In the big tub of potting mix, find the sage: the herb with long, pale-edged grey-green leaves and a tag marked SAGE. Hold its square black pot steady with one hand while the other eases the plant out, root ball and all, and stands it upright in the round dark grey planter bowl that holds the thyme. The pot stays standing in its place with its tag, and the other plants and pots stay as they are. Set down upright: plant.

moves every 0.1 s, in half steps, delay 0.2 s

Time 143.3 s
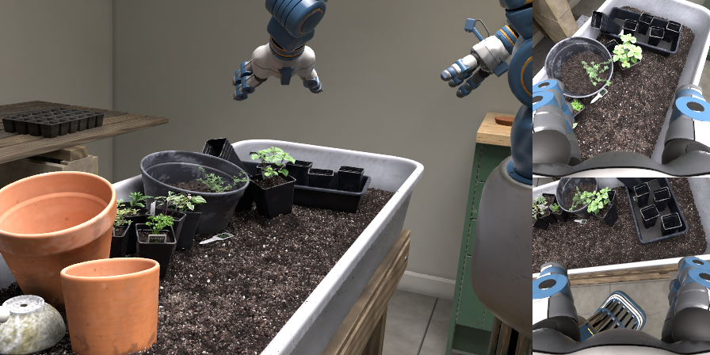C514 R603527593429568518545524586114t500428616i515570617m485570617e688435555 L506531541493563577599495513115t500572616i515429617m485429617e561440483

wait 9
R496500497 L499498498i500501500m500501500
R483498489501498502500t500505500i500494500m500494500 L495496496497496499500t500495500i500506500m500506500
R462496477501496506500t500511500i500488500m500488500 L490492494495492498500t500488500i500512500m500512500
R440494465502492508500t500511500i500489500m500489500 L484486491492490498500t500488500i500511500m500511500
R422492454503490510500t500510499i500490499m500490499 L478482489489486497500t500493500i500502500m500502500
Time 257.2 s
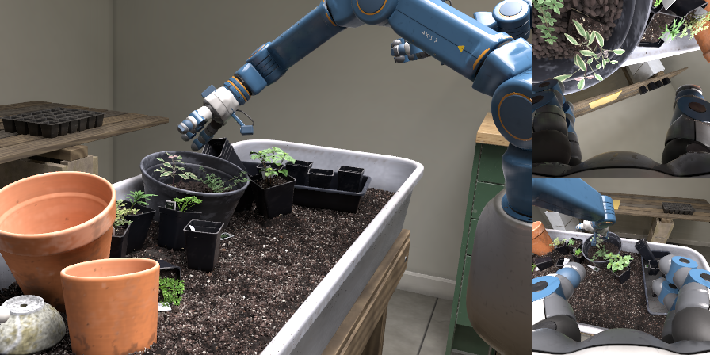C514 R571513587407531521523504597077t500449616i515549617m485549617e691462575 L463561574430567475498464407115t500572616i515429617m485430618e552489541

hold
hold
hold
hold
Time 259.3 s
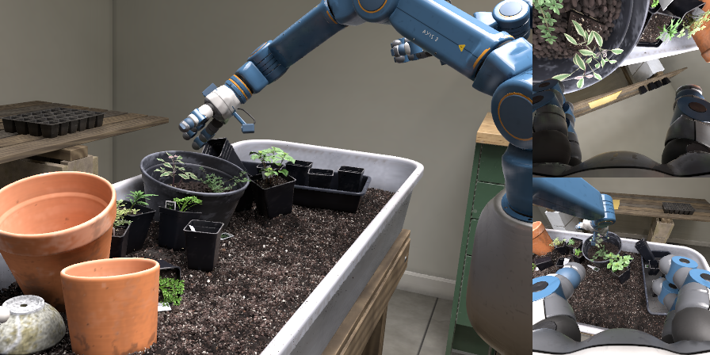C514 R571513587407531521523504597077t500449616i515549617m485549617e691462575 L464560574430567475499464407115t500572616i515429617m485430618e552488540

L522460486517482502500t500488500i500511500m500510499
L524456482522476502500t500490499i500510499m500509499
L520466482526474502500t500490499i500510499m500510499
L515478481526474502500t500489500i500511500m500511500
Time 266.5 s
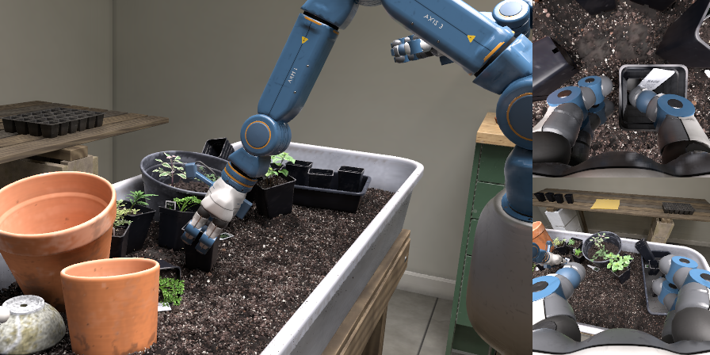C514 R571513587407531521523504597077t500449616i515549617m485549617e691462575 L475597518451587506514501599016t500520616i515482618m485481618e538481512

hold
Lt500498500i500503500m500503500
Lt500496500i500506500m500505500
Lt500495500i500507501m500506500
Lt500495500i500508502m500507502
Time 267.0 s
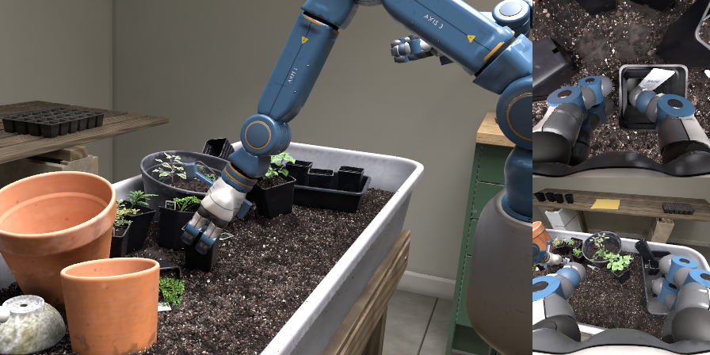C514 R571513587407531521523504597077t500449616i515549617m485549617e691462575 L475597518451587506514501599016t500520616i515482618m485481618e538481512

Lt500495500i500508500m500507502
Lt500495500i500507499m500508500
Lt500495500i500506498
Lt500495500m500506498
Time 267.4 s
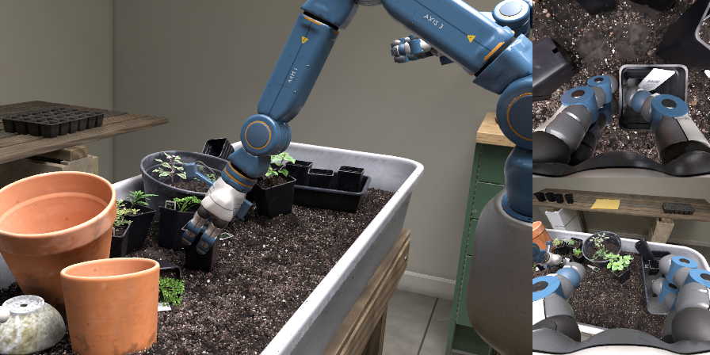C514 R571513587407531521523504597077t500449616i515549617m485549617e691462575 L475597518451587506514501599005t500515616i515488621m485486620e538481512

Lt500498498i500501499m500502499
Lt500497497i500503498m500504498
Lt500496496i500504498
Li500502499m500502499
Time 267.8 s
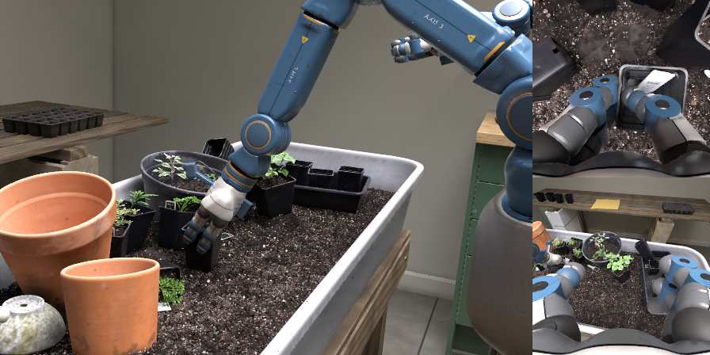C514 R571513587407531521523504597077t500449616i515549617m485549617e691462575 L476596518451587506514501599000t500512617i515491620m485490621e538481512

hold
hold
hold
hold
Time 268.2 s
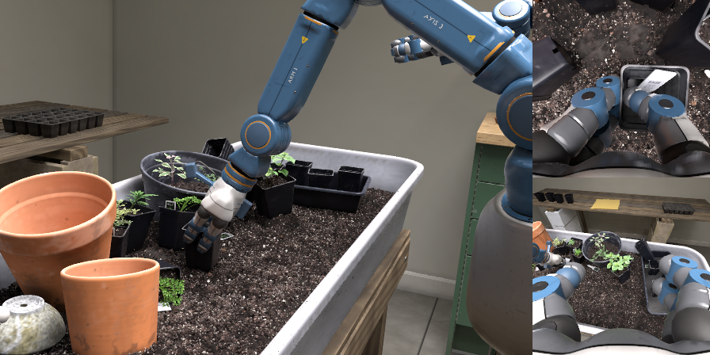C514 R571513587407531521523504597077t500449616i515549617m485549617e691462575 L475597518451587506514501599000t500513616i515493619m485493619e538481512

hold
hold
hold
L501488497501500502500
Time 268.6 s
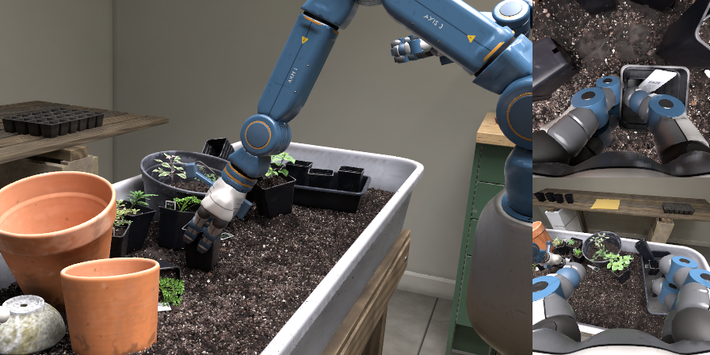C514 R571513587407531521523504597077t500449616i515549617m485549617e691462575 L475597518451587506514501599000t500513616i515493619m485493619e538481512

L500478496499498503500
L500474496497496504500
L501474497497496504500
L499476498497496504500
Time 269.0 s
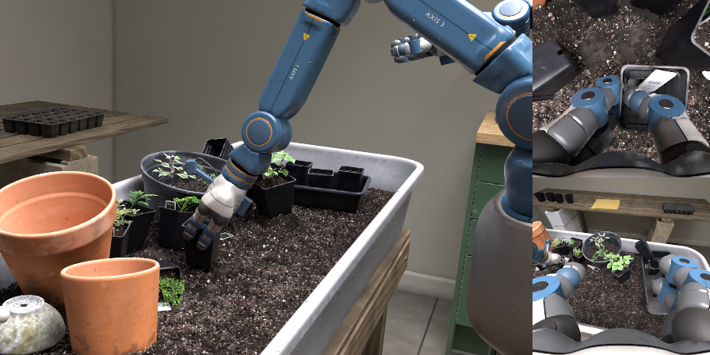C514 R571513587407531521523504597077t500449616i515549617m485549617e691462575 L475594517450587506513501599000t500513616i515493619m485492619e540479512

L498478496497498504500
L501486497
hold
hold
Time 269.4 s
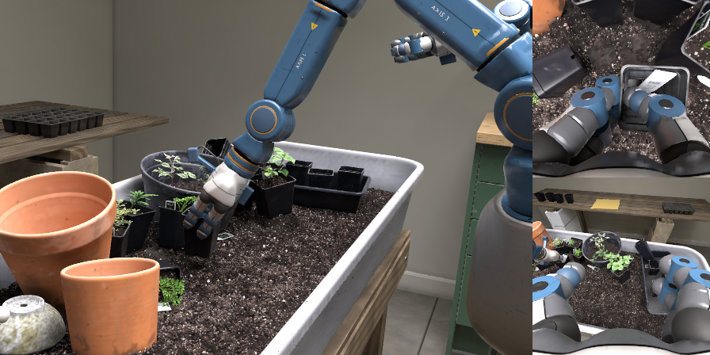C514 R571513587407531521523504597077t500449616i515549617m485549617e691462575 L475589517448585503511503599000t500513616i515493619m485492620e543476514

Lm500500499
hold
hold
hold
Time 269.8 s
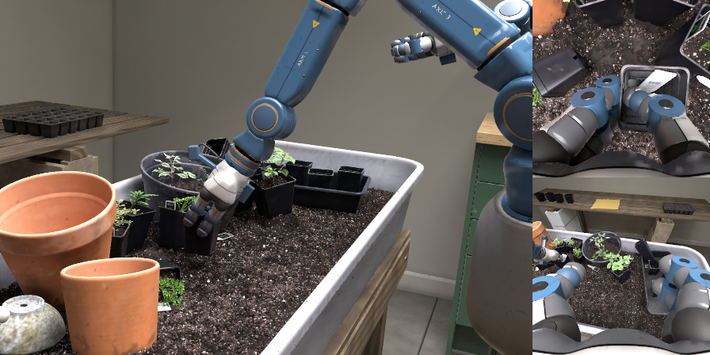C514 R571513587407531521523504597077t500449616i515549617m485549617e691462575 L475589517448585503511504599000t500513616i515493619m485492620e543476514

hold
hold
hold
hold
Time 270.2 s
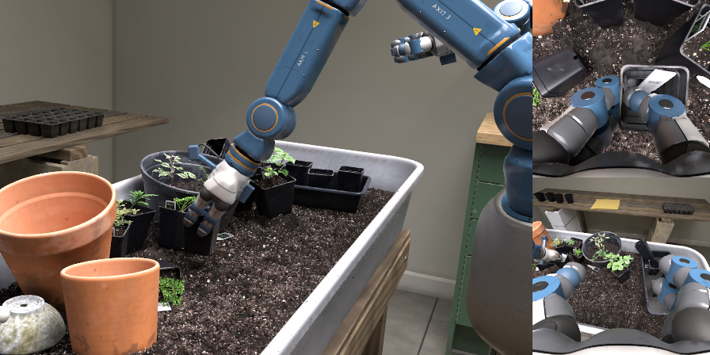C514 R571513587407531521523504597077t500449616i515549617m485549617e691462575 L475589517448585503511504599000t500513616i515493619m485492619e543476514

hold
hold
L484498500499496503500
L469498501498494505500
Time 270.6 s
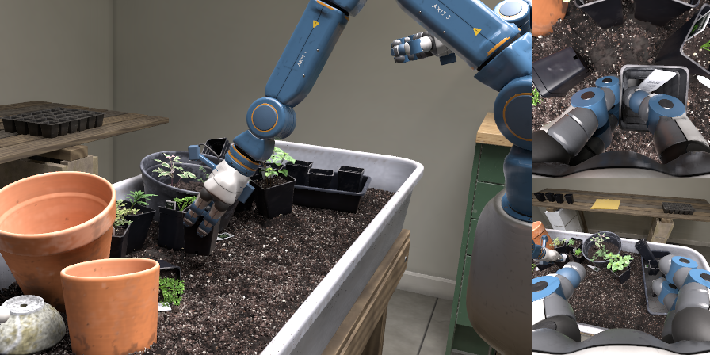C514 R571513587407531521523504597077t500449616i515549617m485549617e691462575 L475589517448585503511504599000t500513616i515493619m485492619e543476514

L462500502497494506500
L462498500497494506500
L462496500498494508500t500494496i500500499m500499500
L464498501498494508500
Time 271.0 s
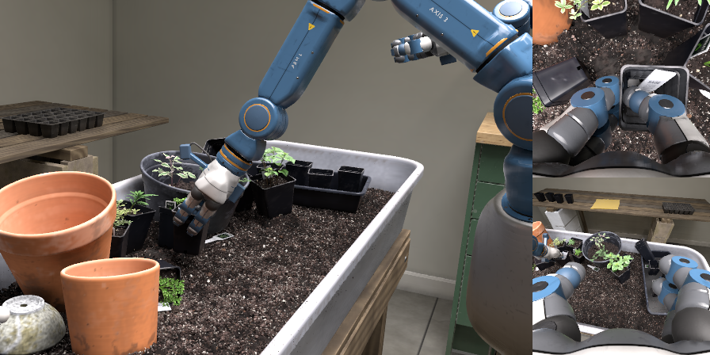C514 R571513587407531521523504597077t500449616i515549617m485549617e691462575 L470588517445584500507505600000t500513616i515493619m485492619e543478517

L470502503497496506500
L475506504497496504500
L481508503
L490510503
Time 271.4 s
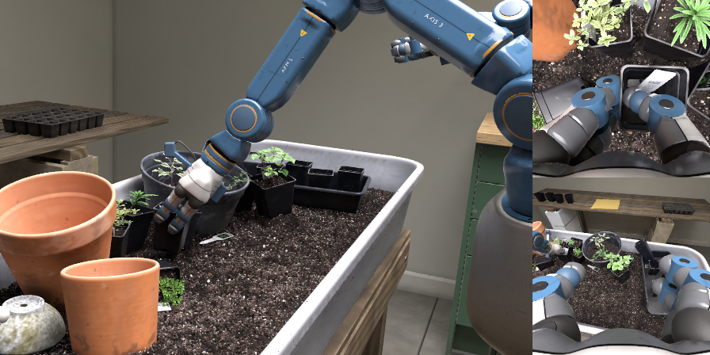C514 R571513587407531521523504597077t500449616i515549617m485549617e691462575 L462589517441581496503508600000t500513616i515493619m485492619e541483522

L498510501
L500508500
hold
hold
